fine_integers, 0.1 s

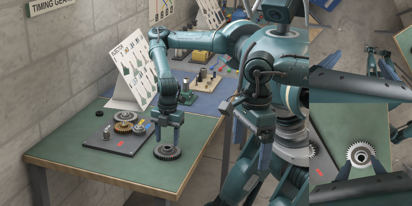R 357 -133 55, 0 0 -100, -74 68 0, 57. L 317 344 287, 0 0 -100, 0 -100 0, 110. Base. Camera 767 1049 789, -27 -87 -42, -96 29 0
35719,-13345,5499,12622,-28757,-41,5739,31713,34443,28714,31414,8,4,11000,0,0,0

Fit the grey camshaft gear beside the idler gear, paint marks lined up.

35716,-13182,5048,12610,-28732,11,5739,31711,34444,28717,31416,8,3,11000,9,8,1
